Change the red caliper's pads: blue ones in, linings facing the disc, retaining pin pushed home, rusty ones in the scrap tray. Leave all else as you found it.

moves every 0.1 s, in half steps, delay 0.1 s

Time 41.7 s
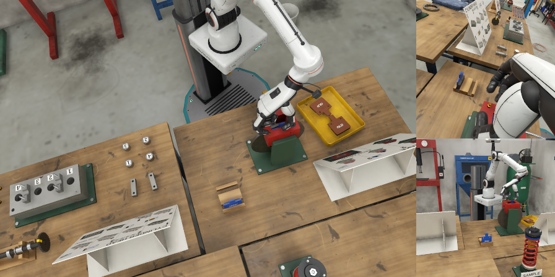C564 R526786383505596471402499480027t523533654i523600656m509562605r486558591l469556582e506698500

R429540404523498506500r500499502l501500502
R429550410518498504500r500499502
R426558412514500505500l500499501
R426564418510500503500
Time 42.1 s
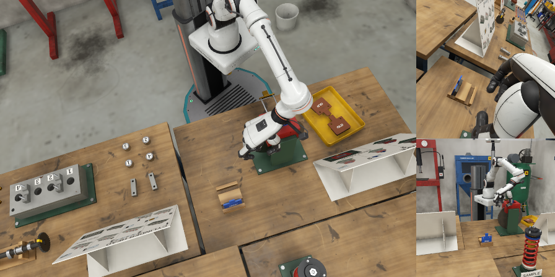C564 R513795366502599488402499479027t523533654i523600656m509562605r486557594l470556584e506709483

R425572425508498503500
R425576429506498501500l501500500
R430580436504498502500
R430586442504500502500
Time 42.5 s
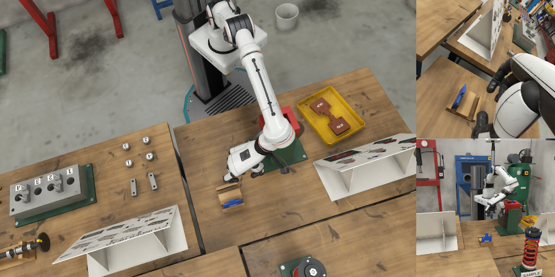C564 R495814349501600498402500478027t523533654i523600656m509562605r486557594l470556584e502734463

R441586451502500502500
R454578462500498500500
R470560477
R483540488498500502500
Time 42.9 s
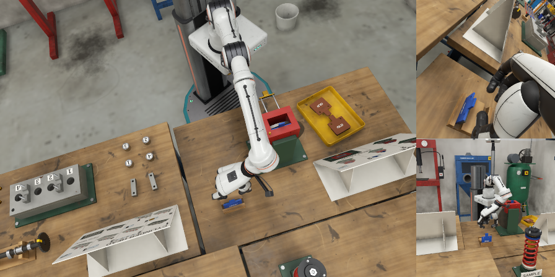C564 R484830341501600501402501478027t523533654i523600656m509562605r486557594l470556584e498751455

R497516494
hold
hold
hold
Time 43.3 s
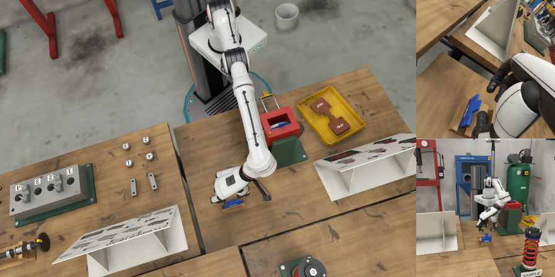C564 R483834340500600501402500478027t523533654i523600656m509562605r486557594l470556584e498757453

R500504502t500504500i500497500
R500510500t501507500i501495500
R498518500
R498524502i501495500
